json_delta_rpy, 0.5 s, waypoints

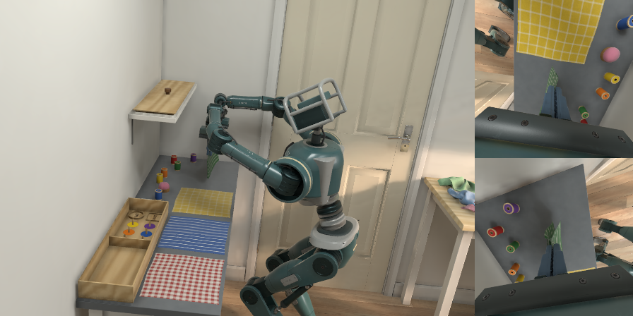R 596 -166 955, 4 2 -100, -93 -37 -5, 2. L 525 10 956, 5 2 -100, 93 37 5, 2. Base. Camera -503 1816 1752, 41 -84 -36, -88 -47 9

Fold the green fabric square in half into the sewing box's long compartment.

{"right": {"position": {"x": -25.8, "y": 59.8, "z": 4.3}, "rotation": {"roll": 2.4, "pitch": -6.7, "yaw": -6.8}, "grip": 0.00}, "left": {"position": {"x": -3.8, "y": 66.4, "z": 3.9}, "rotation": {"roll": 2.6, "pitch": -6.7, "yaw": -6.9}, "grip": 0.04}, "base": {"forward": -0.1, "left": -0.3, "turn_left": 0.0}}
